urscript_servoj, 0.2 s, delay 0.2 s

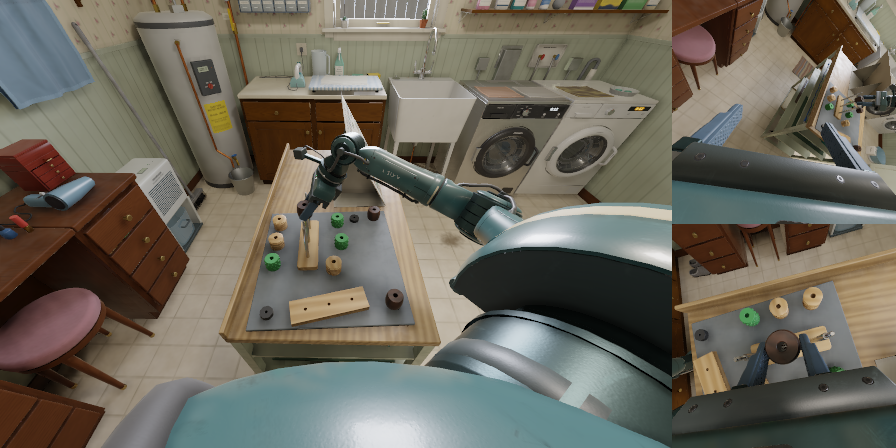R joints 47 47 -42 90 -104 74 -29, 554 -237 152, 30 43 -85, 83 -56 1, 42. L joints -15 55 58 123 -83 93 9, 355 413 347, 65 -41 -64, -23 -91 35, 110. Torso joints 481. Base. Head -32 44. Camera 98 -44 573, 61 -38 -70, -54 -84 0
servoj([0.8193, 0.8195, -0.7293, 1.5667, -1.8169, 1.2976, -0.5099]) # right
rq_move(158) # right
servoj([-0.2540, 0.9633, 1.0164, 2.1528, -1.4515, 1.6155, 0.1584]) # left
rq_move(0) # left
set_torso([0.481])
set_base([0.000, 0.000, 0.0000])
set_head([-0.5662, 0.7712])

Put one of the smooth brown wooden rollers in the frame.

servoj([0.7285, 0.7867, -0.7619, 1.4864, -1.8536, 1.1738, -0.5880]) # right
rq_move(173) # right
set_base([0.000, 0.000, 0.0001])
set_head([-0.5647, 0.7710])
